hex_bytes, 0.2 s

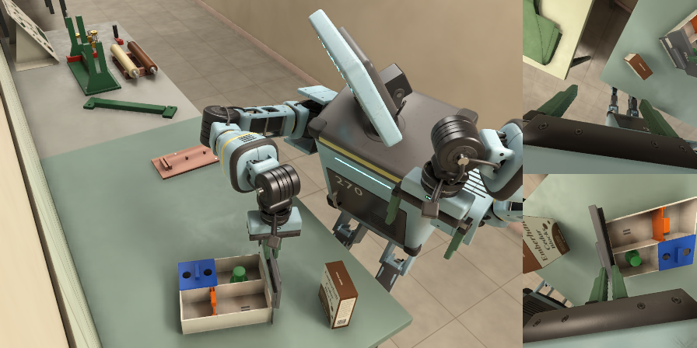R 53 756 627, -1 100 0, -99 -1 -17, 9. L 321 580 535, 0 100 0, -72 0 69, 110. Base. Camera 1843, 3 64 77, 100 -4 0

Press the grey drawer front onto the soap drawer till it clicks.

8177EC8717F67F77D3FF4800800800800800800000800800800
